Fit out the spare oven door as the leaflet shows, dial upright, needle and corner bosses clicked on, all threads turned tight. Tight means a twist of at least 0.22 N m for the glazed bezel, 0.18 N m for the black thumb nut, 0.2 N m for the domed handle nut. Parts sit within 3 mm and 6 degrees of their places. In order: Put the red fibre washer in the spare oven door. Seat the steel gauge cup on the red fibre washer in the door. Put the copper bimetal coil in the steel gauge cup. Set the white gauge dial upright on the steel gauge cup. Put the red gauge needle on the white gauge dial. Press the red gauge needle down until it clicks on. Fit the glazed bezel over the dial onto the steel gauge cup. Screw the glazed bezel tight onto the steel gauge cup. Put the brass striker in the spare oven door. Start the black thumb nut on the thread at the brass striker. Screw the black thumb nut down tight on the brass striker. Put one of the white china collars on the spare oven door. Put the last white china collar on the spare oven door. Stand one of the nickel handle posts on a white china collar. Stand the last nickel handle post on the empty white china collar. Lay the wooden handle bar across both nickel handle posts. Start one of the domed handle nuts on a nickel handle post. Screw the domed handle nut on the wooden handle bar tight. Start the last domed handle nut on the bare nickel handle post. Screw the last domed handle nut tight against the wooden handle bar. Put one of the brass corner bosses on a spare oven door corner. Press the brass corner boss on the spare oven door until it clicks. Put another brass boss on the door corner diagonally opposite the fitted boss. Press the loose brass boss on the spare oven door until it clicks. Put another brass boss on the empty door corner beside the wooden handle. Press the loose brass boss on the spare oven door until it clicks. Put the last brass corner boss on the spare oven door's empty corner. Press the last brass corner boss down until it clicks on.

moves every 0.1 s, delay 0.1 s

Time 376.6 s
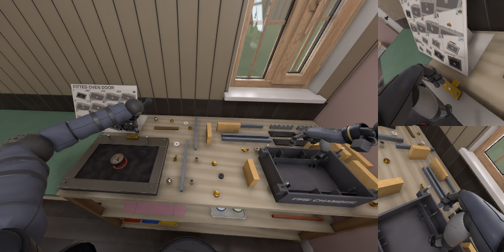C542 R617604327500600500455500589063t515508624i523586626m506586625r490540566l479539560e639563228 L425623376499600500583501444046t515484625i523423625m506423625r490460566l479461559e392571303 E508542

L519496491500534499500t501488498i500505499m500505499r500500499l500500499
L518497491500534500500t500497500i500501500m500501500r499500500l500500501
L519497491500534500500t501491499i500505499m500505499r500500499l500500499
L520497491500534500500t500503501i500499501m500499501r500500501l500500501e487492486
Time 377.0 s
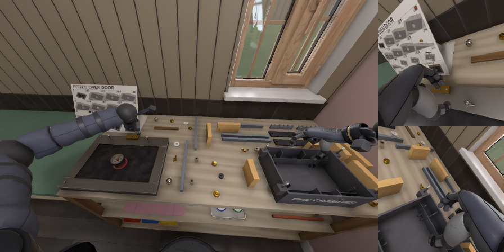C542 R617604327500600500455500589063t515508624i523586626m506586625r490540566l479539560e639563228 L434621372499600500544501410037t515478624i523427625m506427625r490460566l479461559e385570297 E508542

L521498490500534499500
L522498489500535499500
L527498487500531500500i500499500m500499500
L534497485500523500500
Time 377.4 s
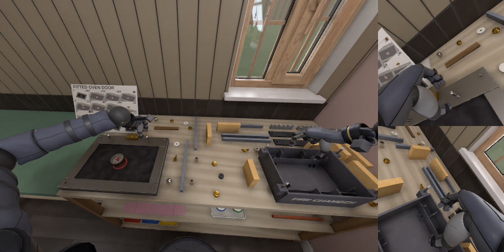C542 R617604327500600500455500589063t515508624i523586626m506586625r490540566l479539560e639563228 L442620368500600500500500400039t515480625i523426626m506426626r490460566l479461560e380567291 E508542

L542497482499514500500
L547498479
L549498478e519506522
L549499478500500499500e523505524
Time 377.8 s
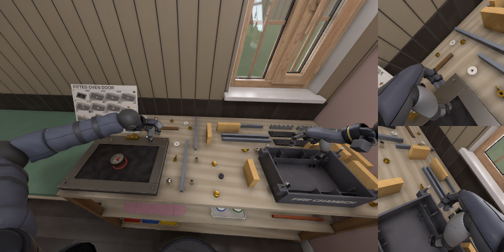C542 R617604327500600500455500589063t515508624i523586626m506586625r490540566l479539560e639563228 L462619359499600500477500403040t515480625i524426626m506426625r490460566l479461560e383569295 E508542

L549499478
L549501477
L549501478
L548501478e541507526
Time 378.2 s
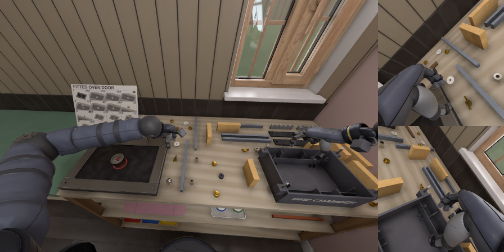C542 R617604327500600500455500589063t515508624i523586626m506586625r490540566l479539560e639563228 L483619349500600500477500403040t515480625i524426626m506426625r490460566l479461560e395572306 E508542

L549502478
L549503477
L549504477
L548505478
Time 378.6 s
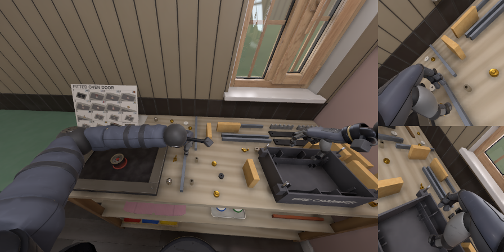C542 R617604327500600500455500589063t515508624i523586626m506586625r490540566l479539560e639563228 L503620339500600500477500403040t515480625i524426626m506426625r490460566l479461560e414576316 E508542

L548507479e551507512
L548509478
L547512478
L545517478
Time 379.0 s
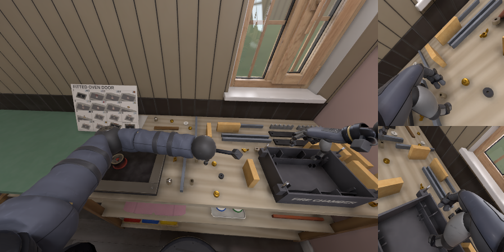C542 R617604327500600500455500589063t515508624i523586626m506586625r490540566l479539560e639563228 L522623331500600500477500403040t515480625i524426626m506426625r490460566l479461560e436580321 E508542

L539523482
L531528486e532514493
L520529491e520512493
L509525496e509511494
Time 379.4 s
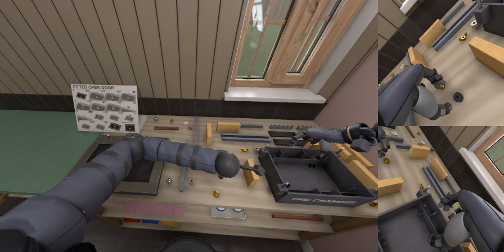C542 R617604327500600500455500589063t515508624i523586626m506586625r490540566l479539560e639563228 L538632323500600500477500403040t515480625i524426626m506426625r490460566l479461560e454587318 E508542

L502518498
hold
hold
hold
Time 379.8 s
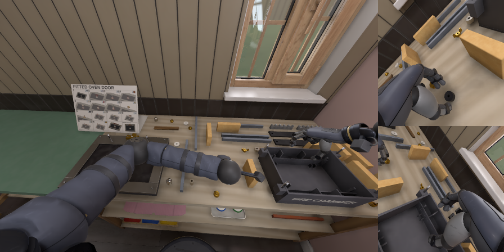C542 R617604327500600500455500589063t515508624i523586626m506586625r490540566l479539560e639563228 L541640322500600500477500403040t515480625i524426626m506426625r490460566l479461560e456591317 E508542

L500507500
L499514500
L499516500
L499514500
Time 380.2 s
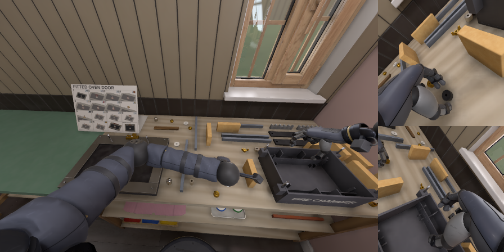C542 R617604327500600500455500589063t515508624i523586626m506586625r490540566l479539560e639563228 L541643322500600500477500403040t515480625i524426626m506426625r490460566l479461560e456592316 E508542

L500508499
L500503500
L500500500
hold
Lt500495500i500505500m500505500
